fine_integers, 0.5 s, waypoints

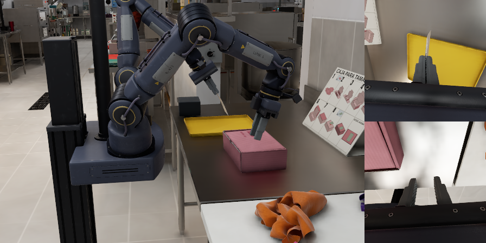R 456 -242 961, -30 -1 -95, 4 -100 -1, 30. L 413 213 1004, 53 0 -85, -85 1 -53, 0. Base. Camera 100 -1421 1366, 10 95 -28, 99 -11 -2
45606,-24185,96103,31026,697,-4822,3038,41250,21288,100449,-18955,19048,-5436,0,0,0,0

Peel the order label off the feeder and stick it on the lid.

45571,-24153,96151,31031,695,-4833,3038,45014,9806,99449,-18590,19005,-5859,23,-27,8,0
